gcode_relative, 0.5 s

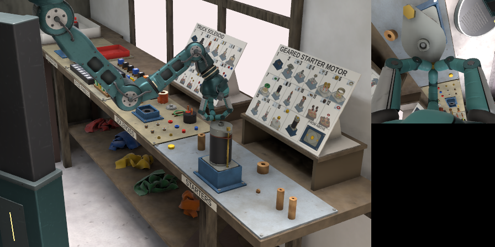R 451 -330 211, 1 0 -100, -20 98 0, 6, tips 0 -12 136, 10 6 136, -9 5 134. Base. Camera -1070 -1146 951, 78 48 -40, 52 -85 0

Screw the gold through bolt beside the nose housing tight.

G91 G1 X0.0 Y-0.6 Z8.7 A0.2 B-0.3 C-26.7 S7.3
M100 (middle) -0.5 0.7 1.9
